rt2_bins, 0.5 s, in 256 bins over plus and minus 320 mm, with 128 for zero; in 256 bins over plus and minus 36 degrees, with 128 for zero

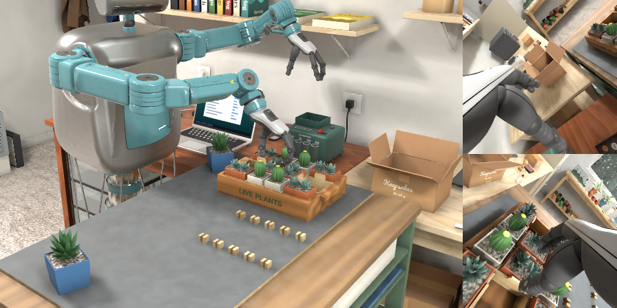R 594 37 117, 0 -1 -100, 100 -2 0, 69, tips 15 6 125, 21 88 126, 4 90 125. L 468 400 264, 0 0 -100, -100 0 0, 96, tips 15 12 123, 21 -106 124, 4 -106 125. Base. Camera 1350 -1189 695, -55 75 -37, 80 60 1

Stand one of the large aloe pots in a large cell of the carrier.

0 97 132 155 128 129 194 32 128 127 128 128 129 128 128 128 128 128 128 128 128 128 128 0 128 128 128 128 128 128 128 128 128 128 128 128
